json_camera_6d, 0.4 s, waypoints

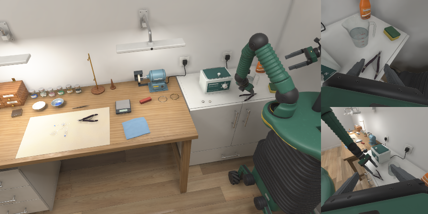R 831 -288 1466, -81 28 52, 18 -72 67, 110. L 637 -121 1654, 50 26 83, 63 55 -55, 68. Base. Camera 1103, -3 -75 -66
{"right": {"position": [0.831, -0.288, 1.466], "rotation": [-0.561, -0.637, -0.528, 0.180, -0.717, 0.674], "gripper": 0.110}, "left": {"position": [0.637, -0.121, 1.654], "rotation": [0.597, -0.795, -0.108, 0.629, 0.548, -0.552], "gripper": 0.068}, "base": [0.000, 0.000, 0.000]}

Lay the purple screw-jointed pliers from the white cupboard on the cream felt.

{"right": {"position": [0.832, -0.288, 1.466], "rotation": [-0.560, -0.637, -0.529, 0.179, -0.717, 0.674], "gripper": 0.110}, "left": {"position": [0.671, -0.118, 1.690], "rotation": [0.809, -0.586, -0.052, 0.394, 0.605, -0.692], "gripper": 0.064}, "base": [0.000, 0.000, 0.000]}
